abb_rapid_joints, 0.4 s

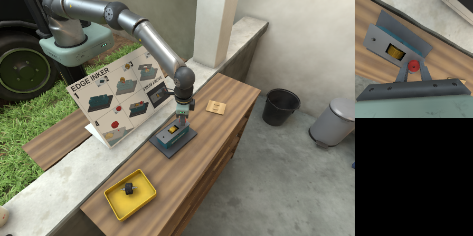R joints -9 79 -27 38 29 66 139, 761 4 79, 0 0 -100, -53 85 0, 28. Torso joints 566. Base. Camera 1079 -460 732, -40 53 -75, 80 60 0
MoveAbsJ [-8.8,79.4,-27.3,38.3,29.4,66.4,138.9], vmax, fine, tool0;
g_MoveTo 28.5;
Set_torso [565.7];
Set_base [0.0,0.0,0.0];

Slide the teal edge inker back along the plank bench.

MoveAbsJ [-9.0,79.2,-27.4,38.8,29.5,66.3,139.7], vmax, fine, tool0;
g_MoveTo 50.5;
